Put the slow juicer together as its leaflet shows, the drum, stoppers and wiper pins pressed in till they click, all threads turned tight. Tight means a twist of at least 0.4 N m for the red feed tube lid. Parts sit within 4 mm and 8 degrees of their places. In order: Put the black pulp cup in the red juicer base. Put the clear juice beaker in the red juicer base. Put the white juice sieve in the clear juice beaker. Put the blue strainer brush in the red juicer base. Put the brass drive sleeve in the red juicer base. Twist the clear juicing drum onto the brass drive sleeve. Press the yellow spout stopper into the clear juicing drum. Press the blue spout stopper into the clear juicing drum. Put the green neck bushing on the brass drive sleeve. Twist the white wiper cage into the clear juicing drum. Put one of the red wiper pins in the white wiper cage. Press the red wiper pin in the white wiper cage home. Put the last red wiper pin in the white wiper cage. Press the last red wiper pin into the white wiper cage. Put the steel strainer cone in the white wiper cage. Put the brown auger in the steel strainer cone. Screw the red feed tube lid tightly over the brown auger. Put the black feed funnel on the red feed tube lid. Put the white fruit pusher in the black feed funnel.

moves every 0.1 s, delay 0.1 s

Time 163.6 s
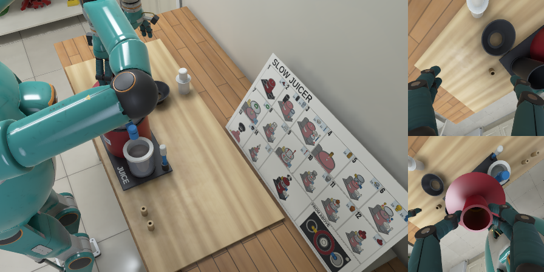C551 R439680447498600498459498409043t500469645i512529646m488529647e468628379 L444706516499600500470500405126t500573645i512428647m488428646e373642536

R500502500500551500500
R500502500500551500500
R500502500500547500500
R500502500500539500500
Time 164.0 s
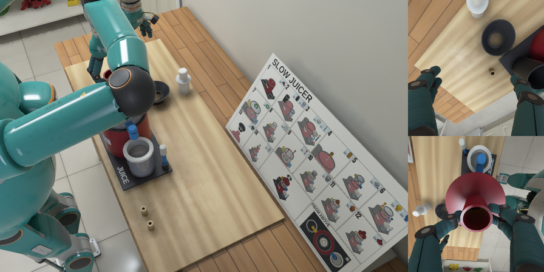C551 R439680447497600499412497453043t500469645i512529646m488529647e467625378 L444706516500600500470500405126t500573645i512428647m488428646e373642536

R500501500500531500500
R500501500500522500500
R500501500500515500500
R500501500500509500500t500531488i500474491m500473491
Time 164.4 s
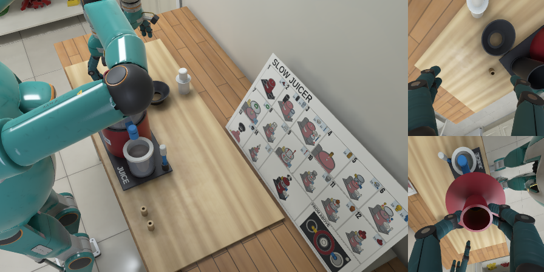C551 R439681447497600500401497484043t500469645i512528646m488529647e467623377 L444706516500600500470500405126t500573645i512428647m488428646e373642536

hold
hold
R500501501500502500500t500524492i500481494m500479494 L503498494
R500501501500501500500t500508499i500493499m500493499 L507499487e509496494
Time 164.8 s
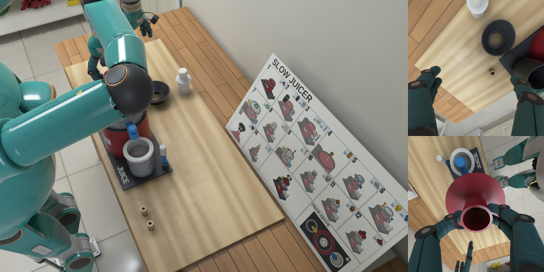C551 R439681447497600500401497485043t500469645i512528646m488529647e467623377 L445706515500600500470500405126t500573645i512428647m488428646e374642536

Rt500499500i500501500m500501500 L512510479
Rt500498500i500502500m500502500 L515524474
Rt500497500i500503500m500503500 L514534473
R500499501t500497500i500504500m500504500 L514534474
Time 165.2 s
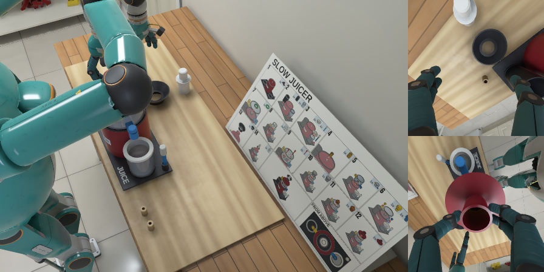C551 R439681447497600500401497485048t500466645i512531646m488532647e466623377 L451714505499600500470500405126t500573645i512428647m488428646e383646531

R500489500t500490500i500511500m500510500 L513534475
R500478498500502500500t500493500i500511500m500509500 L511532479500500499500
R504470492i500507500m500506500 L507527486
R508469483 L503521492
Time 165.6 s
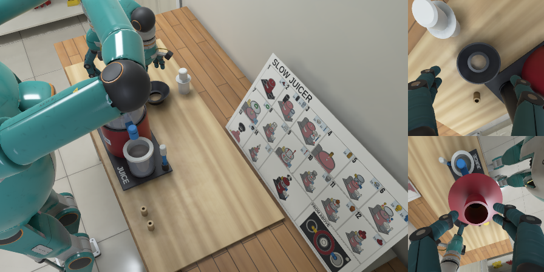C551 R439673446497600500401497488065t500459645i512541647m488540647e465619375 L455728496499600501470500405126t500573645i512428647m488428646e390654526

R513477471 L502511497
R518489462500500500500 L501504499
R521497458e503501454
R521500457e500502454
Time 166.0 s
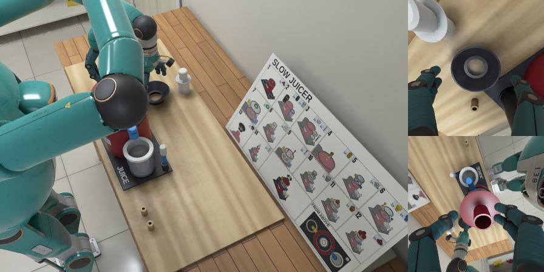C551 R448666428497600501401497488065t500458645i512541647m488541647e466617358 L456732495500600500470500405126t500573645i512428647m488428646e391655525

R521500457
R520499458
R520500458
R521501457
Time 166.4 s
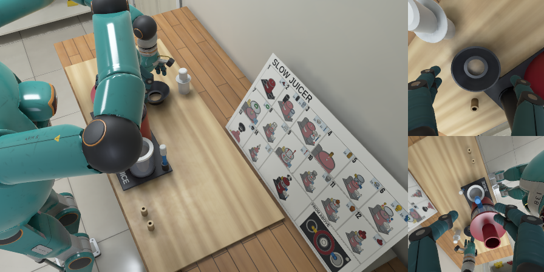C551 R458666409497600501401497488065t500458645i512541647m488541647e465620338 L456731495500600500470500405126t500573645i512428647m488428646e391655525

R520504459
R517507464
R512510474
R508512485
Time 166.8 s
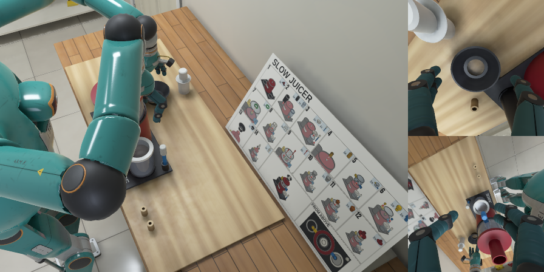C551 R464669396497600501401497488065t500458645i512541647m488541647e460624322 L456731495500600500470500405126t500573645i512428647m488428646e391655525

R504508493
R501503498
hold
hold
L500505500t500495500i500505500m500505500
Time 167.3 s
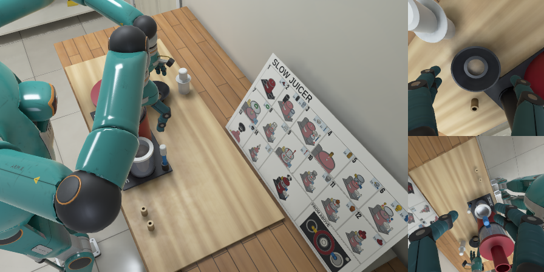C551 R465671394497600500401497488065t500458645i512541647m488541647e459624321 L456731495500600500470500405126t500573645i512428647m488428646e391655525

L501511500
L501514500t500495500m500505500
L501514500t500497500i500504500m500505500
L500512500t500497500i500504500m500505500
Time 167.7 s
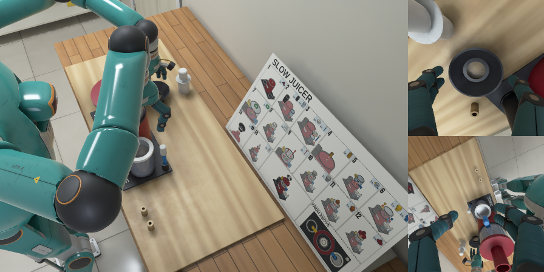C551 R465671394497600500401497488065t500458645i512541647m488541647e459624321 L456737495500600500470500405115t500567645i512434647m488434647e391658525

L500507500t500497500i500504500m500505500
L500503500t500497500i500504500m500505500
Lt500497500i500504500m500505500
Lt500497500i500504500m500505500
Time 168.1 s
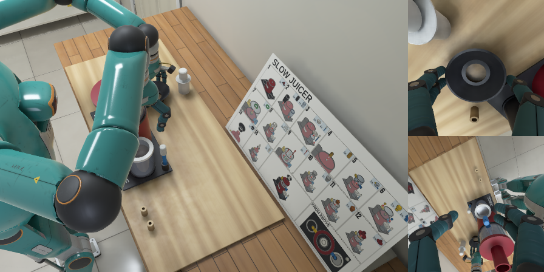C551 R465671395497600500401497488065t500458645i512541647m488541647e459624321 L456739495500600500470500405104t500562646i512441647m488442647e392660524

Lt500497500i500504500m500505500
Lt500497500i500504500m500505500
Lt500496500i500504500m500501500
Lt500501500i500504500
Li500499500m500499500
Lt500496501i500502500m500505501
Lt500490501i500504500m500507500
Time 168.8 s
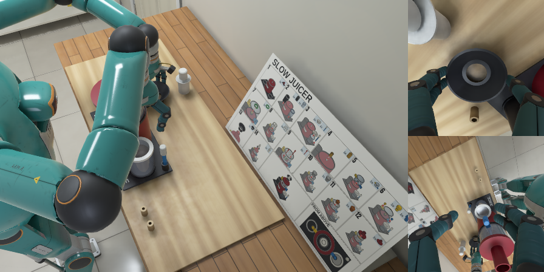C551 R465671395497600500401497488065t500458645i512541647m488541647e459624321 L456739495500600500470500405099t500561646i512444647m488445647e392660524

Lt500487501i500508501m500510501
L500498500
L500488500t500488501i500509501m500510501
L500475501m500511501
L500463501
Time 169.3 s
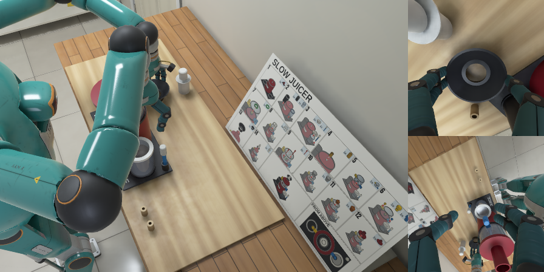C551 R465671395497600500401497488065t500458645i512541647m488541647e459624321 L456733496500600501470501405097t500559646i512445647m488445647e391657525

L500455500
L500450500
L500449500
L500449500e497471499
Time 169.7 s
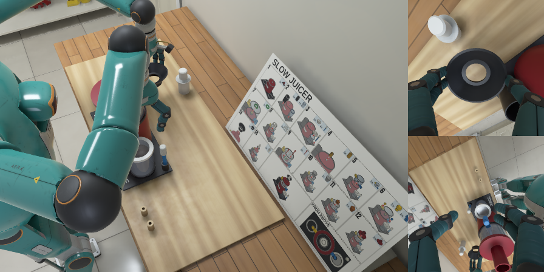C551 R465671394497600500401497488065t500458645i512541647m488541647e459624321 L456712496500600500470500405097t500559646i512445647m488445647e389646526

L501450500
L501450501
L500449500
L500449500
